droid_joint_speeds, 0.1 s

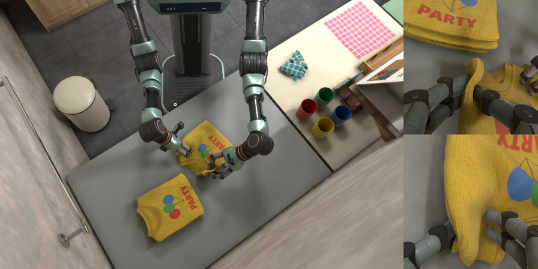R joints 38 -12 70 15 -104 -38, 603 -49 23, 2 41 -91, 65 68 33, 29, tips 0 -22 144, 12 24 146, -12 24 146. L joints 52 -2 47 41 -83 36, 707 59 68, 20 -67 -71, -86 -47 20, 0, tips 0 8 144, 12 -9 146, -12 -8 146. Torso joints 624. Base. Camera 955 -1 1197, -33 2 -94, 4 100 1

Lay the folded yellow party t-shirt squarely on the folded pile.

[-0.10, 0.02, 0.14, 0.10, 0.09, -0.01, 0.95, 0.000, 0.066, -0.031, 0.000, -0.053, -0.020, 0.000, -0.051, -0.020, -0.02, 0.00, 0.05, 0.00, -0.02, 0.01, 1.00, 0.000, 0.000, 0.000, 0.000, 0.000, 0.000, 0.000, 0.000, 0.000, 0.000, 0.000, 0.000, 0.00]
